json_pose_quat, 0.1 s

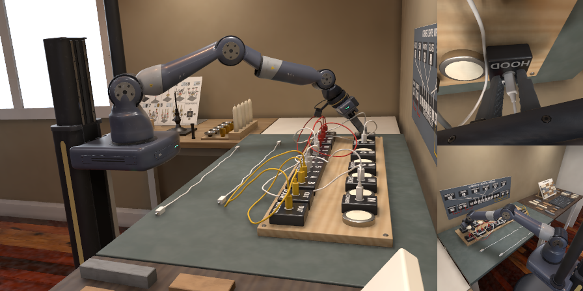R 794 311 882, 55 18 -81, -31 95 0, 21. Base. Camera 815 -1194 1187, -34 91 -22, 94 33 -7
{"arm": {"position": [0.794, 0.311, 0.882], "rotation": [0.303, -0.151, 0.940, 0.048], "gripper": 0.021}, "base": [0.000, 0.000, 0.000]}

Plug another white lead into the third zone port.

{"arm": {"position": [0.793, 0.311, 0.883], "rotation": [0.302, -0.152, 0.940, 0.048], "gripper": 0.027}}
